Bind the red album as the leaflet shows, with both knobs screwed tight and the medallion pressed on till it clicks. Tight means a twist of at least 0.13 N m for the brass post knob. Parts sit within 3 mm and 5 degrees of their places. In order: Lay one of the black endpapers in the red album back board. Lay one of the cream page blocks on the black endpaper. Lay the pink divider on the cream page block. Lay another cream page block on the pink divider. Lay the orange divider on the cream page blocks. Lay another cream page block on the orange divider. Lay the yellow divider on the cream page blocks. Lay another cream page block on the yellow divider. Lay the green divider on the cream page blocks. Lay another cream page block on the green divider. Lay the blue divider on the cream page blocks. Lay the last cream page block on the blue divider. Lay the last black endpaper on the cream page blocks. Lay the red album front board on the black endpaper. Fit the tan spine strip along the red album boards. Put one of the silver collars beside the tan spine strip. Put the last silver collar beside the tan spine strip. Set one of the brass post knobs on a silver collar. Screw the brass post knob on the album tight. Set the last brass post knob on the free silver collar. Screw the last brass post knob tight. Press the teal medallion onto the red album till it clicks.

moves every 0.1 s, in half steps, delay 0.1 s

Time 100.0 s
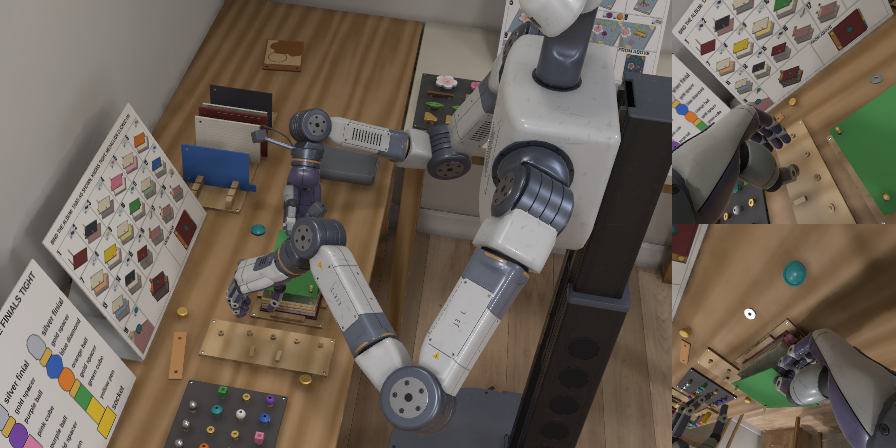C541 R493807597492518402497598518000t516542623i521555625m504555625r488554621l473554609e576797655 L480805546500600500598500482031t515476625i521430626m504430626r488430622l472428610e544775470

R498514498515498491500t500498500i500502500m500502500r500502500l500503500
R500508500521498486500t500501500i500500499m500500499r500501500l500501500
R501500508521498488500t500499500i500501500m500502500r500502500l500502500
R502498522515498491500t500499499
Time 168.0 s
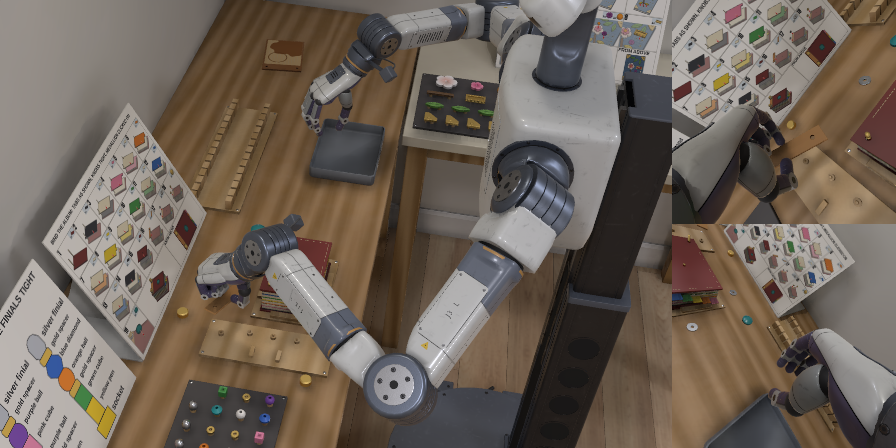C541 R511785658500600500406500466031t515524624i521570626m504570625r488570621l473572609e602746713 L466804548500600500582500442010t517471607i518437609m506455563r490457556l478458551e536768469

L559500541502566500500
L559500539502566498500
L559502539500566498500
L559502539500566498500
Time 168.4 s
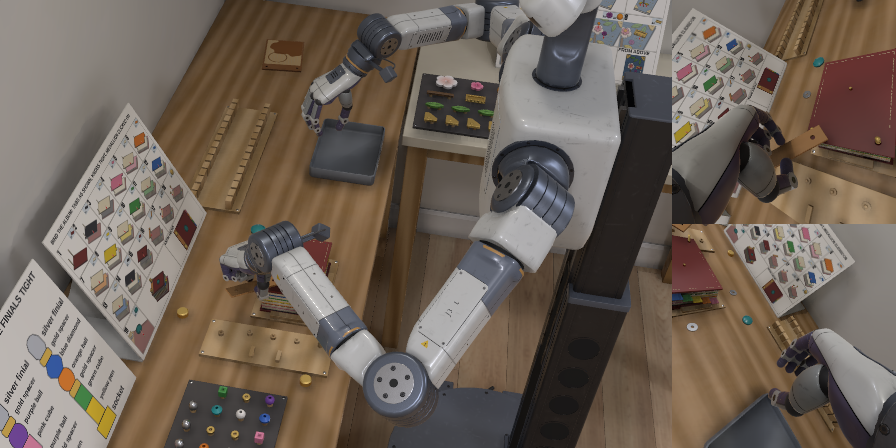C541 R511785658500600500406500466031t515524624i521570626m504570625r488570621l473572609e602746713 L478804555500600500549500413010t517471607i518437609m506455563r490457556l478458551e536766468

L559502539500568500500
L555500539500566500500
L547504532500558498500
L534506523500546498500
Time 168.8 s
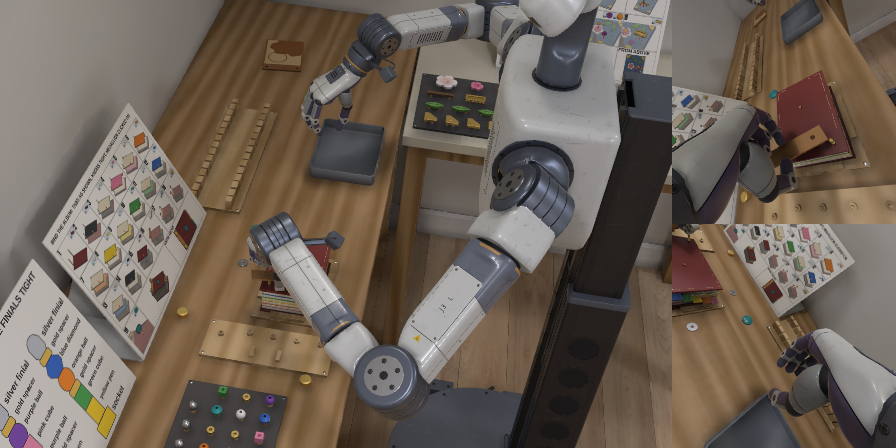C541 R511785658500600500406500466031t515524624i521570626m504570625r488570621l473572609e602746713 L489804563499600499506499400010t517471607i518437609m506455563r490457556l478458551e532766471

L519508512500530498500t499497498i501507497r500499499l500500499
L508504505t499499498i500505498
Lm500500501r500500501l501500501
hold
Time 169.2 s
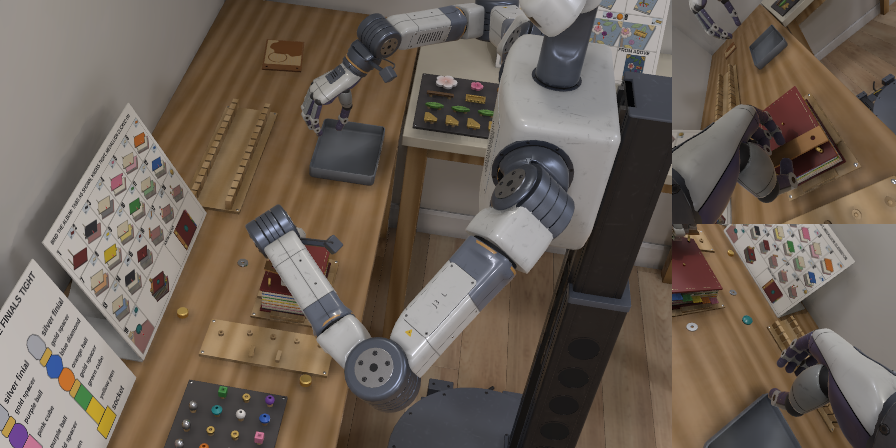C541 R511785658500600500406500466031t515524624i521570626m504570625r488570621l473572609e602746713 L494805566500600500483500401010t516471607i518437609m506455563r490457556l478458551e530767475

L500500500500500500500m500500502r500501502
hold
L498502498503502494500
L495504494503502488500
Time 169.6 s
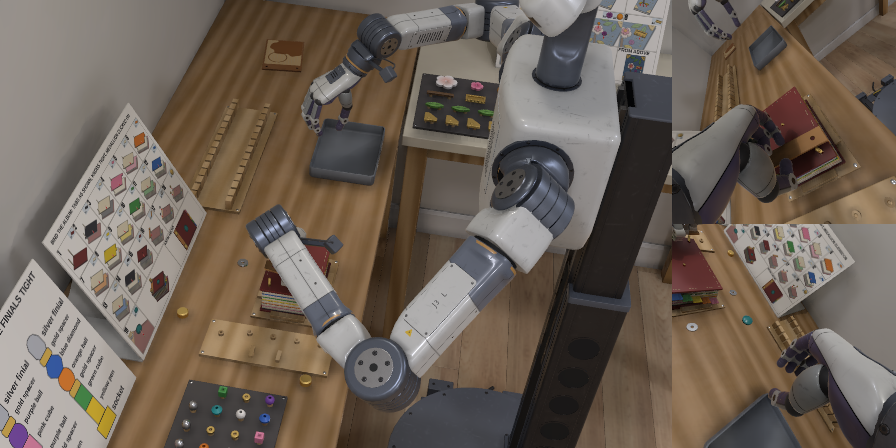C541 R511785658500600500406500466031t515524624i521570626m504570625r488570621l473572609e602746713 L494805566500600500483500402010t516472606i518437609m506455565r490458558l479458552e530767475

L493508491504502482500
L491508489502502480500
L493508489502502480500
L493506491501502484500
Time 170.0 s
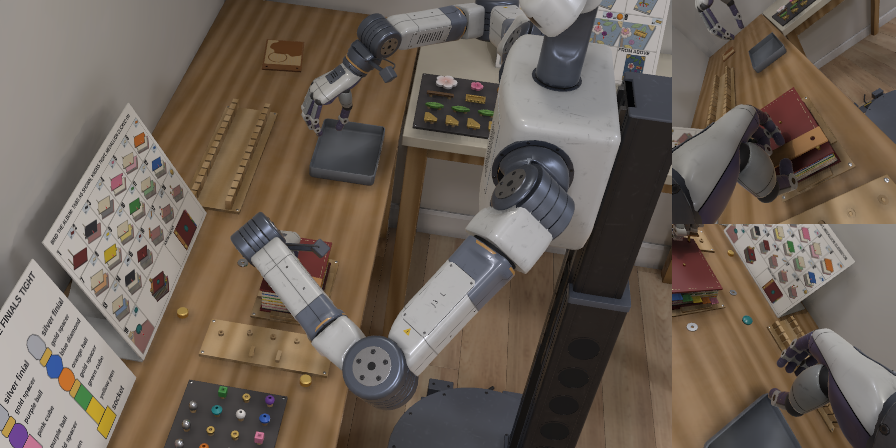C541 R511785658500600500406500466031t515524624i521570626m504570625r488570621l473572609e602746713 L493807564512599501481504402010t516472606i518437609m506455565r490458558l479458552e529767476

L496508496501500490500
L498512498
L500514500
L500514500
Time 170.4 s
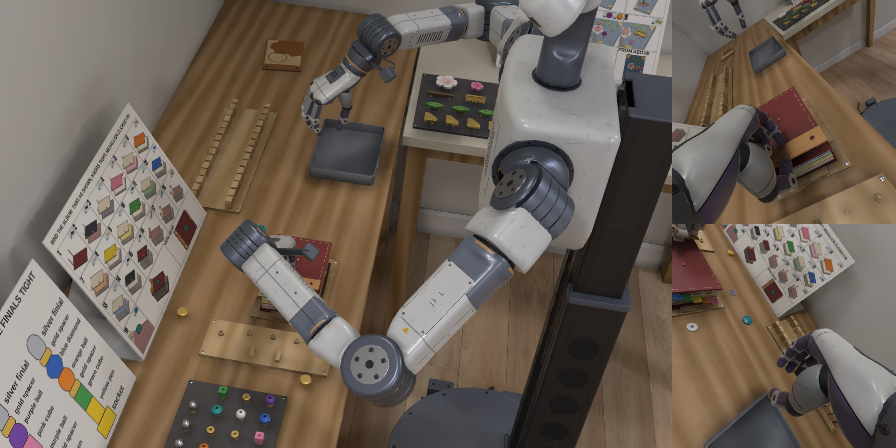C541 R511785658500600500406500466031t515524624i521570626m504570625r488570621l473572609e602746713 L493808564518598502481506402010t516472606i518437609m506455565r490458558l479458552e528768478

hold
hold
hold
L500504500
L500508500
